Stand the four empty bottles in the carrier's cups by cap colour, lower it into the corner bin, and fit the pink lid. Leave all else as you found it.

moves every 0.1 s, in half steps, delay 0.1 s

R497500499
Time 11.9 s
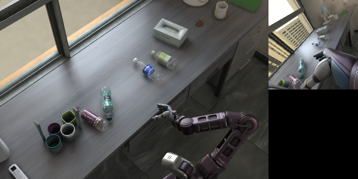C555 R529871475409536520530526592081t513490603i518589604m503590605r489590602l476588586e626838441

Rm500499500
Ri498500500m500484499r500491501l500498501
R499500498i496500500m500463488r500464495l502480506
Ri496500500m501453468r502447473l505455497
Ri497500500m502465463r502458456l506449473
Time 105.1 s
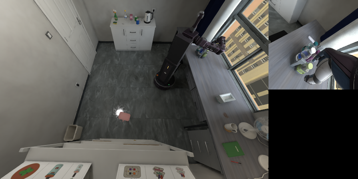C563 R828765595510598485506515599030t512510604i513569606m505536562r491534555l482532550e798723517

R492476549492490484500e518492542
R494478542493492486500e516490537
R496480532495494486500e512486528
R497484522496496491500
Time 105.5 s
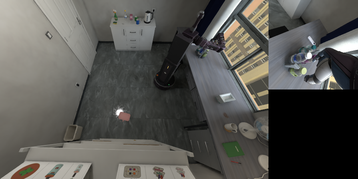C563 R827761605522596480501520598030t512510604i513569606m505536562r491534555l482532550e802722527

R497490514498498493500
R497496505
hold
hold
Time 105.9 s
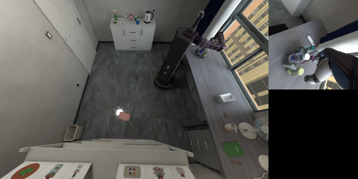C563 R827759607526594479501521598030t512510604i513569606m505536562r491534555l482532550e803721530

R498530501t500504500i500497500
R498564501t500505500i500495500
R498594501t500505500
R498604501502502500500t500504500i500495500
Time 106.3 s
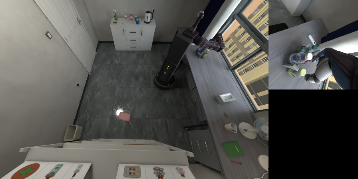C563 R827765607526594479501521598026t513513605i513566606m505536562r491534555l482532550e803723529

R496598501t500501500i500498500
R496582501t500504499i500494499l501500499
R496572499t500502500i500498500l501500500
R498568500t500504499i500495499
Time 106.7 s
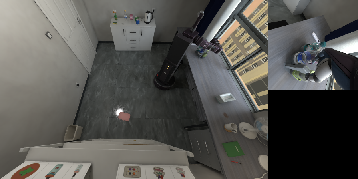C563 R827786607525595480502521598019t513517604i513561605m505536562r491534555l482532550e802730530

R498564500t500499500i500501500
R498554501t500500501i500501500
R498532501t500500501
hold
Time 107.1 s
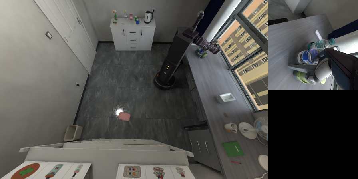C563 R827799607525595480502520598019t513517605i513561605m505536562r491534555l482532550e800735531

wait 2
Rt500501499i499496500
Rt500501500
Rt500501500i500495500
Ri500495500
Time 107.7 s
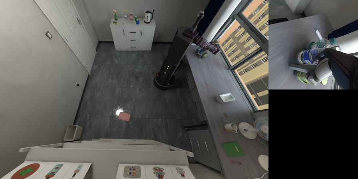C563 R827799607525595480502520598017t513518604i512559605m505536562r491534555l482532550e800736531

Ri500495500
Ri500495500
Ri501495500
Ri501495500
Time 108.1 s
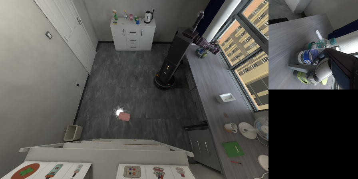C563 R827799607525595480502520598014t513518605i513553605m505536562r491534555l482532550e800736531

Ri501495500
Ri500495500
Ri500495500
Ri500495500
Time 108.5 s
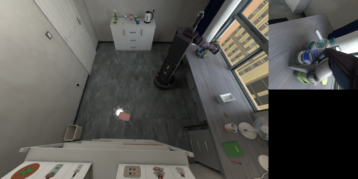C563 R827799607525595480502520598011t513518605i514547606m505536562r491534555l482532550e800736531

Rt500510498i501493497l500500499
Rt501521495i503484492m500500498r500500498l500500498
Rt503530489i505477485m501500497
Rt504532487i506475482r500500498l501500498
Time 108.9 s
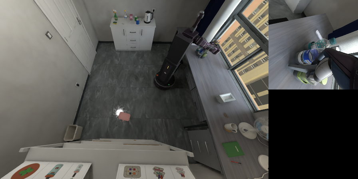C563 R827799607525595480502520598007t513520605i514542605m505536562r491534555l482532549e800736531

Rt503532487i505472483m500500497r500500498l501500498
Ri506473484r500500498
Rm500500497r500500498l500500498
Rr500500498l500500498
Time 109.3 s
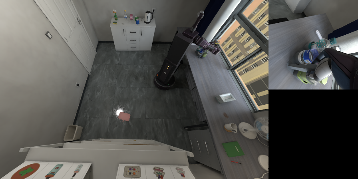C563 R827799607525595480502520598005t513522604i514542605m505536558r491535553l483533547e800736531

hold
Ri506473483m500500497r500500498l500501498
hold
hold
R500498502t503533486m500501498r500500498l500501499
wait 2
Ri505475485m500499504r500499504l500501499
R498498501t502528489m500500506r500500506
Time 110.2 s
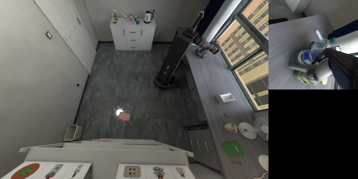C563 R827799607525595480502520598006t513521605i514542605m505538553r491536550l482534543e800736532

Rm500500506r500500506
Rm500500506r500501506
Rt502528490m500498503r500499504
Rm500497501r500498503
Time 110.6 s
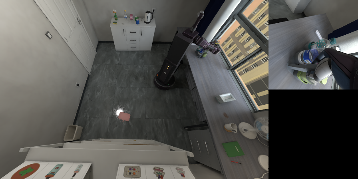C563 R828799607525595480502520598006t513522604i514542605m505538560r491536557l482535543e800736531

Rm500496501r500497502
hold
Rm500496501r500497502
Ri504476486m500495500r501497501
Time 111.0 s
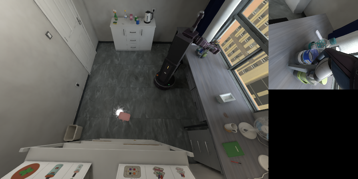C563 R827799607525595480502520598005t513521605i514542605m505535562r491534560l482535543e800736532

Rm501495499r501497501
Rt501525492i504477486m501495499r501497501
Ri503482490m501495499r501497502
Ri503483491r500498503
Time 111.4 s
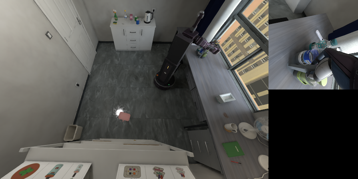C563 R828799607525595479502521598005t514519605i515541604m506534562r492532561l482535543e800736532

hold
R496498499
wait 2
R496496501
R496494501
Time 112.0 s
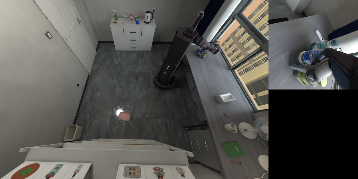C563 R828799607525594479502521598005t514519605i514540604m506533562r492530561l482535543e800736532

R496482501
R498470501e504480493
R498450501
R496432501
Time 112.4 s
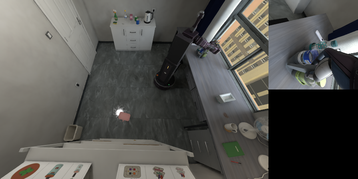C563 R827796607525595479502521598005t516518605i515540604m506533562r492530562l482535543e801735531

R492418508502498499500
R487412517500496498500
R482416531500494498500
R475422541500492498500
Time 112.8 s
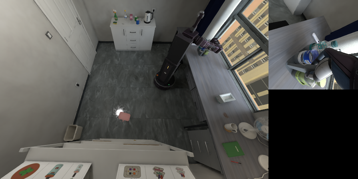C563 R826782608526594480501521598005t516518605i515540604m506533562r492530562l482535543e802729531

R471432549501492496500
R468440552501492496500
R468444554499492496500e513476549
R468444554499490496500e513462549
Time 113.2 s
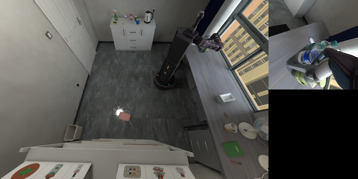C563 R822768617528594480496522598005t516518605i515540604m506533562r492530562l482535543e804726538

R468444552501490496500e511450548
R469446550501492496500e507450545
R472450545503492497500e504450540
R476458537503494497500
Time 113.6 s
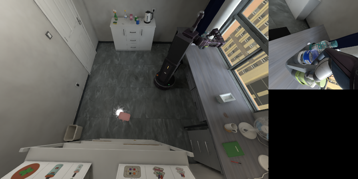C563 R816758628531593481490523597005t516518605i515540604m506533562r492530562l482535543e807717548

R481466528502494499500
R485476519500496498500
R491484512
hold
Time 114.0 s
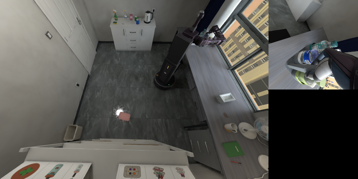C563 R813752634533593482487523596005t516518605i515540604m506533562r492530562l482535543e807712554

Re498476500
Re499476496
hold
hold
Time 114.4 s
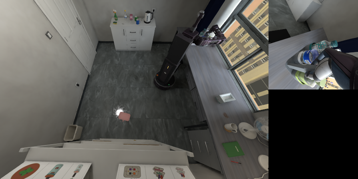C563 R813751635533593482486524596005t516518605i515540604m506533562r492530562l482535543e807709555

R496496501
B499501502
B496504508
B493507516
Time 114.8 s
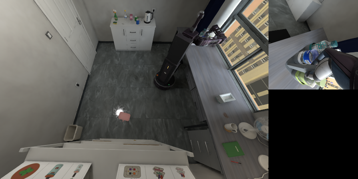C563 R812751635533593482486523596005t516518605i515540604m506533562r492530562l482535543e807708555

B489511524
B484516533
B480520541
B477522548
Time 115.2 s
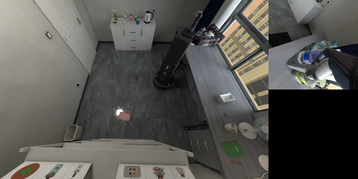C563 R801751644534593485479523595005t516518605i515540604m506533562r492530562l482535543e801708564

B474525555
B471528560
B468530566
B465533572
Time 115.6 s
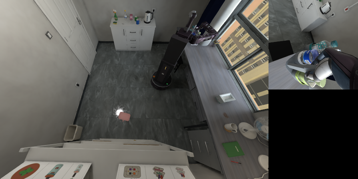C563 R772751661536593490464523590005t516518605i515540604m506533562r492530562l482535543e785708582

B464534575
B462535578
B461536580
B460537582
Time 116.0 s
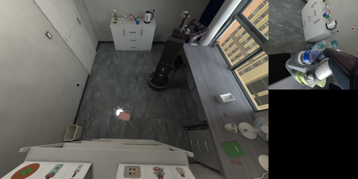C563 R728751677538593499445524580005t516518605i515540604m506533562r492530562l482535543e758708602

B460537582
B460536581
B461536580
B462536579
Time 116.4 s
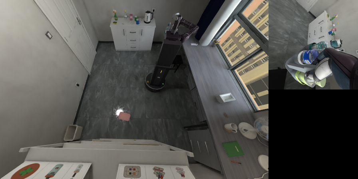C563 R677751682537593508427524564005t516518605i515540604m506533562r492530562l482535543e725708617

B463534576
B465532571
B468530566
B471528560
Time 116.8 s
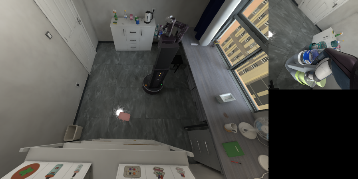C563 R629751675534593516414524545005t516518605i515540604m506533562r492530562l482535543e691708624

B473525555
B477522548
B481519541
B485515532
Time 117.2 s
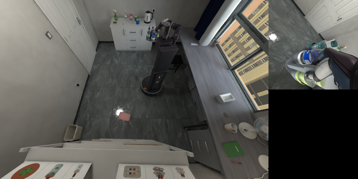C563 R596751664531593522408524530005t516518605i515540604m506533562r492530562l482535543e666708623

B489512525
B493508516
B496504508
B500503505
